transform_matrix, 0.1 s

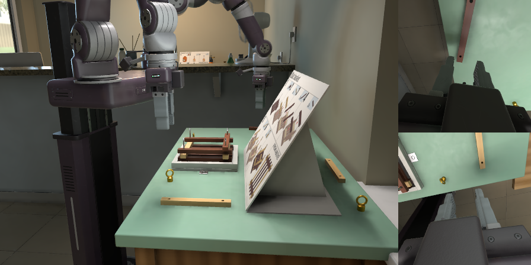R 319 -307 176, 1 0 -100, 18 -98 0, 36. L 423 360 107, 0 -1 -100, -4 -100 1, 36. Base. Camera 647 -975 338, -34 91 -25, 94 34 -2
right matrix: 0.983 0.185 0.012 0.319 0.185 -0.983 0.005 -0.307 0.012 -0.003 -1.000 0.176; gripper: 0.036
left matrix: 0.999 -0.041 -0.004 0.423 -0.042 -0.999 -0.006 0.360 -0.004 0.006 -1.000 0.107; gripper: 0.036
base: 0.000 0.000 0.000

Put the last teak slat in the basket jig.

right matrix: 0.999 0.030 0.012 0.311 0.030 -1.000 -0.006 -0.334 0.012 0.006 -1.000 0.176
